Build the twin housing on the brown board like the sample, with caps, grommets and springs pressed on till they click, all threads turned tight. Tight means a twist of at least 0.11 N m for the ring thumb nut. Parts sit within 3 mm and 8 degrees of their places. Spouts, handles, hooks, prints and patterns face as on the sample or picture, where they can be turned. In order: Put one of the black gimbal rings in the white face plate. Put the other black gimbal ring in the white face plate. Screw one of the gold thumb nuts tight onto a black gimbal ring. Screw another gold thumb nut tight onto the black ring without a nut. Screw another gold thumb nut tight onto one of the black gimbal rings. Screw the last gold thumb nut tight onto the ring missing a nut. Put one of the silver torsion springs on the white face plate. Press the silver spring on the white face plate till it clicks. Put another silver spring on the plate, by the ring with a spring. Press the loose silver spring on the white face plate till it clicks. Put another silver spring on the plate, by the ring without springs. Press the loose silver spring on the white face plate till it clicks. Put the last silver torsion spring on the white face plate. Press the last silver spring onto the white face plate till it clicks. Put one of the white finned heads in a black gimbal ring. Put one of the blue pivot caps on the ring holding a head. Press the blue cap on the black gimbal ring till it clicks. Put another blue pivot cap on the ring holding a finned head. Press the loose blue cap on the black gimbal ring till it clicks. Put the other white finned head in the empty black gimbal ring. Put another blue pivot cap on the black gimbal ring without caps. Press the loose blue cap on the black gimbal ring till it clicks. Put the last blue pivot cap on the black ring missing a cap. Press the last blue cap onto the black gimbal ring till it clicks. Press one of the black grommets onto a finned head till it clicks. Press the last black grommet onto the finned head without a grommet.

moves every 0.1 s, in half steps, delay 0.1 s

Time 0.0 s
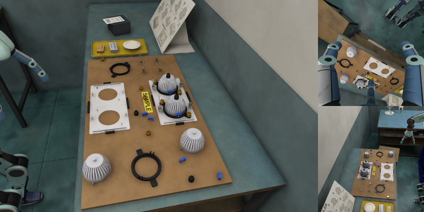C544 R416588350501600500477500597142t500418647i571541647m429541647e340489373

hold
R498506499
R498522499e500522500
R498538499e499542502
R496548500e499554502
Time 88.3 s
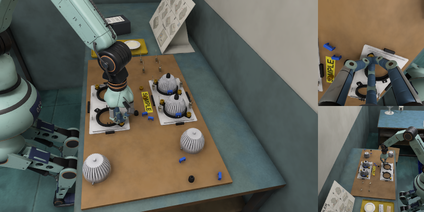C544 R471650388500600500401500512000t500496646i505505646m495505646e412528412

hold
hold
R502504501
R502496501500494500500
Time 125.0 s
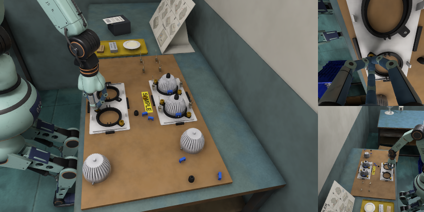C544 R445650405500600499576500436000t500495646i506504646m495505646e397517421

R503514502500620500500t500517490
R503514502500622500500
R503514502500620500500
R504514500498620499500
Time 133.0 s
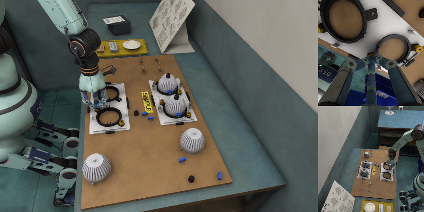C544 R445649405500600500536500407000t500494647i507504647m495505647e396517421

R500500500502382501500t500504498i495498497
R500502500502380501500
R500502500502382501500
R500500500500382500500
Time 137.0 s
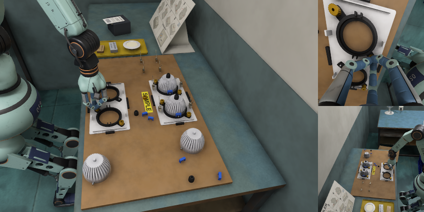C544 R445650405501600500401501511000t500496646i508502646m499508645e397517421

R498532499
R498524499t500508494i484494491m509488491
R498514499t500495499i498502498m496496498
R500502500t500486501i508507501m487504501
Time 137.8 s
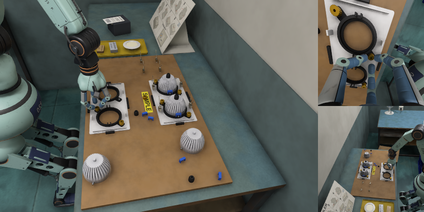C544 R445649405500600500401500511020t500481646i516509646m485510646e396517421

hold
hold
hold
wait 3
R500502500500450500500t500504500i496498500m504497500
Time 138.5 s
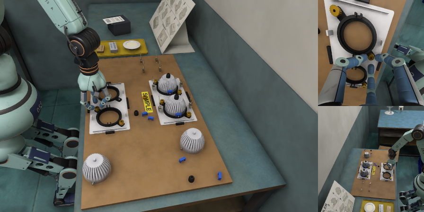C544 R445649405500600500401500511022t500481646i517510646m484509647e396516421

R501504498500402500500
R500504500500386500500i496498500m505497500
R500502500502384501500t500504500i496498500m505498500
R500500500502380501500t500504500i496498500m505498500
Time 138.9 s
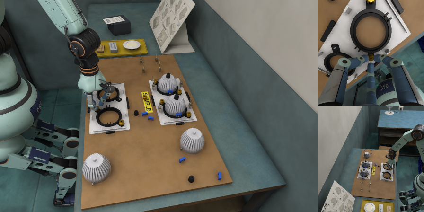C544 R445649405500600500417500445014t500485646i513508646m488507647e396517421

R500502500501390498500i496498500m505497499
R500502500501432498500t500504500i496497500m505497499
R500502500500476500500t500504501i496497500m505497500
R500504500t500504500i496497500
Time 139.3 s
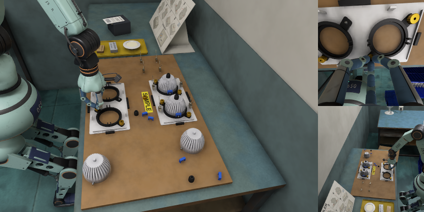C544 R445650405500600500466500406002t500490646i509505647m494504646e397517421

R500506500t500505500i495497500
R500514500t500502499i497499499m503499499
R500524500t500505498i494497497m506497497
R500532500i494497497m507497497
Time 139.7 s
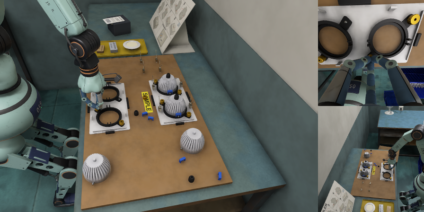C544 R445650405500600500466500406000t500491647i508503647m494503647e397517421

R501538503502508501500
R501540503502550501500t500511495i487494493m514494493
R501542503501594503500t500516491i480490488m520490487
R503542502501616503500t500518490i478490486m522488486
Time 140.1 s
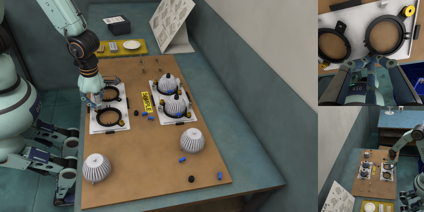C544 R445651405501600499444500417000t500491647i508502646m495502646e397517421

R502542501502620501500m521488486
R499540502500620500500
R499538502501614503500t500515492i480492489m517488489
R500532500501572503500t500510495i484496494m512491493
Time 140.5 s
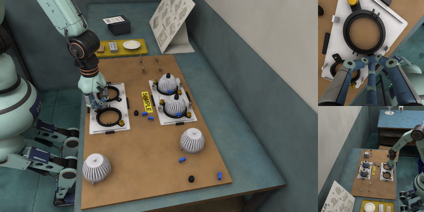C544 R446651405501600499401501490000t500493646i508499644m498504644e398517421

R498526499501528503500t500509496i486497495m510491495
R498524499t500510495i485497494m511491494
Rt500512494i484496493m512490493
Rt500513493i483496492m513490491
R498524499t500514492i482496491m514489490
R498522499i483494491
R498514499t500508495i489498495m507493495
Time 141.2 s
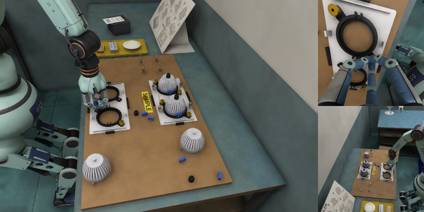C544 R446651405501600500401501511000t500492647i508498645m498503645e398517421

R498504499t500496499i502505500m494501500
R498494499t500488500i511510502m484507502
R500484500t500488500i511510502m484507502
R500472500i509509502
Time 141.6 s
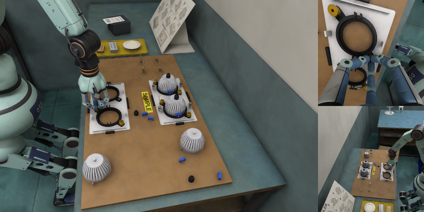C544 R445649405500600500401500511016t500482647i515506646m487507646e396517421

R502468501500494500500
R516470508500466500500i501503500
R531476515500436500500
R540490518502414501500
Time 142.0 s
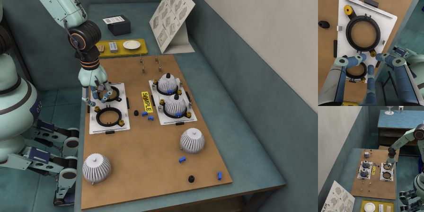C544 R448643406500600500400500494027t500479647i519511647m481510647e393515422

R544502520502404501500
R547506523500398500500
R547506523500396500500
R546506522503398499500
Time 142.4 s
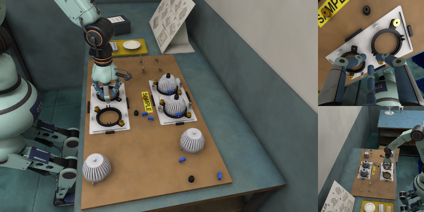C544 R458643411499600499430499428027t500479647i518511647m481510647e398517423

R547506520503398499500
R546506522501400498500
R547506523501398498500
R546506522500396500500
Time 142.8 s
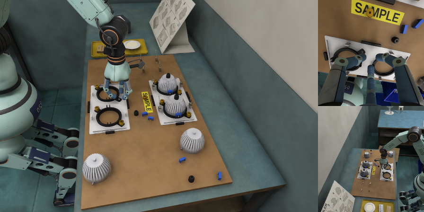C544 R468644416500600500500500400027t500479647i518511647m481510647e404521424

R546506522500398500500
R548506521503398499500
R546506522503398499500
R546506522500398500500
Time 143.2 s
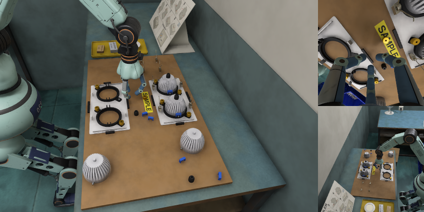C544 R478645421500600500570500429027t500479647i518511647m481510647e411526425

R546506522500400500500
R542510519502406501500
R537512516501420498500
R526518512501446498500
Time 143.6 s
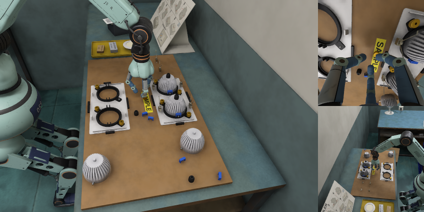C544 R488647425499600500600501494027t500479647i518511647m481510647e418532427

R511520505500474500500
R503516502500490500500
hold
hold
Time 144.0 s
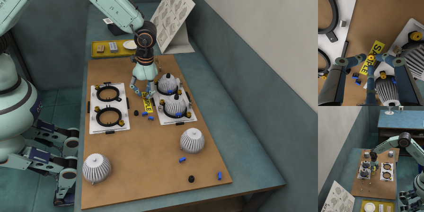C544 R490651426500600500599500513027t500479647i518511647m481510647e421535427

hold
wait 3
R500506500
R499514502
R499518502
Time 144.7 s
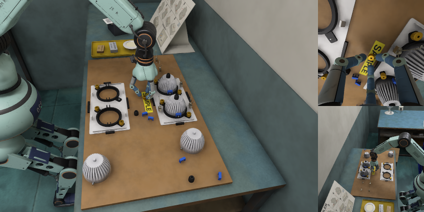C544 R490651426500600500599500513027t500479647i518511647m481510647e421536427

R500516500
R500510500
hold
hold
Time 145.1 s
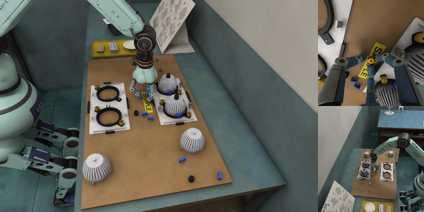C544 R490654427500600500599500513027t500479647i518511647m481510647e422537427

hold
Rt500505500i496497500m506497500
hold
Rt500505500i496497500
Rt500505500i495497500m506497499
Rt500505500i495498500m506497499
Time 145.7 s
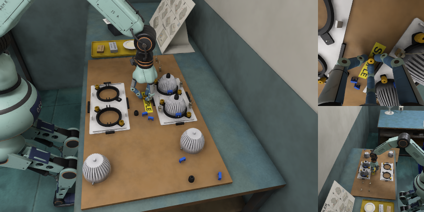C544 R490654427500600500599500513017t500484647i515508647m486508647e422537427

Rt500501500i495497500m501499500
Rt500503498i496498497m505497497
Rt500506497i492496495m509495495
Rt500505497i494497496m508496496
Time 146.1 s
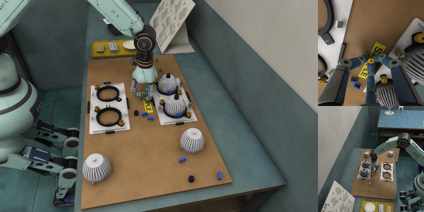C544 R490654427500600500599500513014t500485647i513507647m487507647e422537427

Rt500504498i496497497m506497497
hold
hold
R500498500i495498498
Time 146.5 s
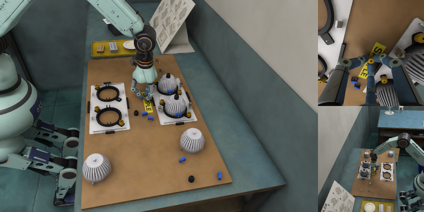C544 R490654427500600500599500513013t500485646i513507646m488507647e422537427

R500496500
R500486500
R500474500500498500500i494497498
R494468498500480500500m506497497
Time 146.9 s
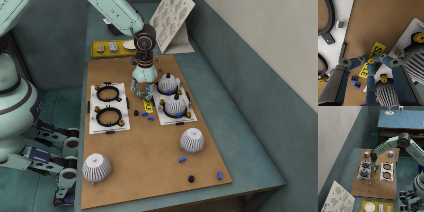C544 R490653427500600500599500513013t500485646i513508646m488507647e422536427

R483470497500448500500i494497497
R473478495500422500500t500504498
R468490494502406501500t500505498i493496496m507496496
R465498495502396501500m508496496
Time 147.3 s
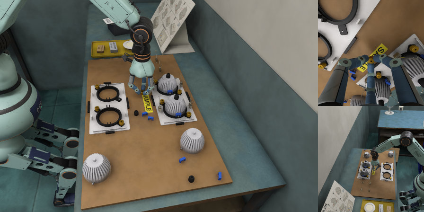C544 R487647426500600500589500546013t500485646i513507646m488507647e417532427

R467500493500396500500
R465500492500396500500
R464500494501396503500
R464500494501394503500
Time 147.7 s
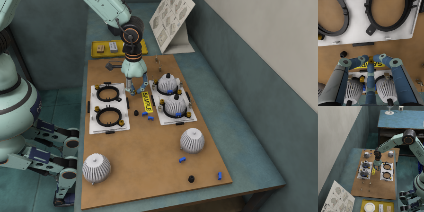C544 R479646424501600500530500595013t500485646i513507646m488507647e413528427

R465500495500394500500
R465500495500394500500
R467498493502396501500
R467502493502400501500
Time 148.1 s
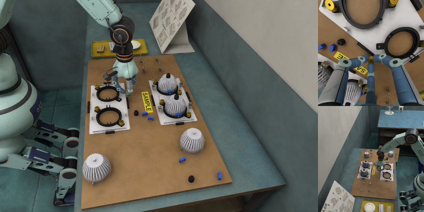C544 R471646423500600500452500588013t500485646i513507646m488507647e408524426

R470504495500408500500
R476510497500428500500
R486518496500458500500
R494518498500482500500
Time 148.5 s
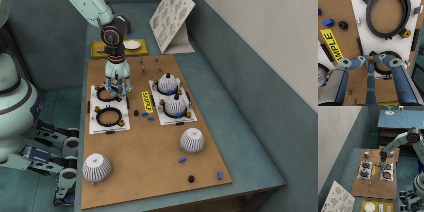C544 R465648422500600500408500540013t500485646i513507646m488507647e405522426

R498508499500494500500
R500502500
hold
hold
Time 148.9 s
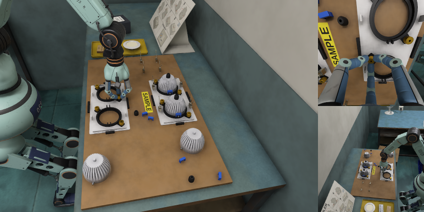C544 R464650422500600500405500532013t500485646i513507646m488507647e406523426

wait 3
R499502502
R500504504
R500504504
R499506502
R500506500
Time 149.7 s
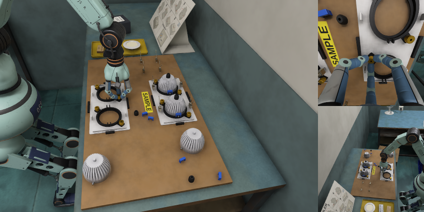C544 R464651422500600500405500532013t500485646i513507646m488507647e407523426

R500504500
R500504500
R500506500
hold
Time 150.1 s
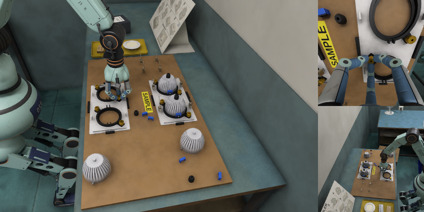C544 R464652422500600500405500532013t500485646i513507646m488507647e407523426

hold
R500500500500550500500
R502500501500600500500
R503500499500616500500
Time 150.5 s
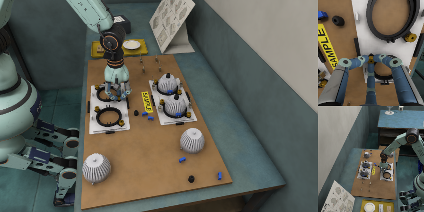C544 R464652422500600500411500546013t500485646i514507646m488507647e407524426

R501500498498618499500
R500500500498618499500i492498497m506494496
R500500500500616500500
R501502498500618500500
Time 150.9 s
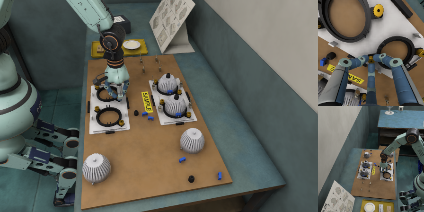C544 R464652422501600500479501598013t500485646i514506646m489507647e407524426

R501502498499618502500
R500500500500618500500
R500500500500618500500
R500500500500618500500
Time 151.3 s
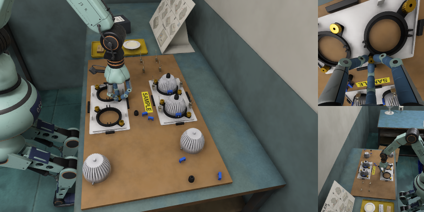C544 R464652422500600500563500578013t500485647i514507646m489507646e408524426

R501502498500618500500
R501500498498620499500
R500500500498616499500
R500500500500616500500
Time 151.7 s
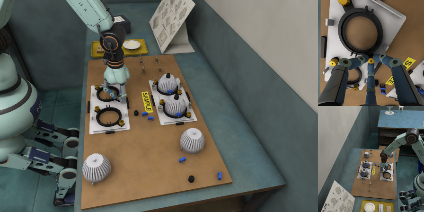C544 R464652422500600500599500488013t500485647i514506646m489506646e408524426

R500500500500620500500t500506497i492499497m505495497
R500502500500620500500
R500500500500618500500
R500500500498618499500
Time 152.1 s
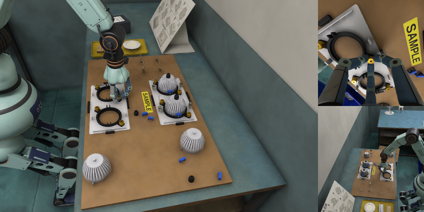C544 R464652422500600500562500422013t500485646i513507646m488506646e408524426

R500500500497618501500
R500500500500618500500
R500502500500618500500
R500500500498618499500
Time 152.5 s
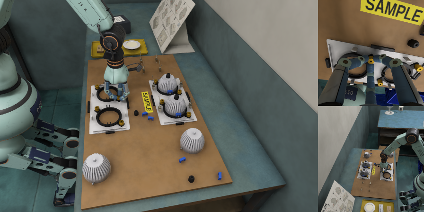C544 R464652422500600500467500406013t500485646i513507646m487506647e408524426

R500500500497618501500i494498497m507496496
R500500500500618500500
R502500501500610500500
R500500500500568500500
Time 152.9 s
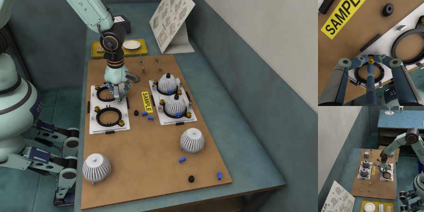C544 R464652422500600500410500457013t500485646i513507646m487506647e408524426

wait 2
R500500500500500500500
hold
Rt500504499i495497498m506497498
Rt500501499i498499499m502499499
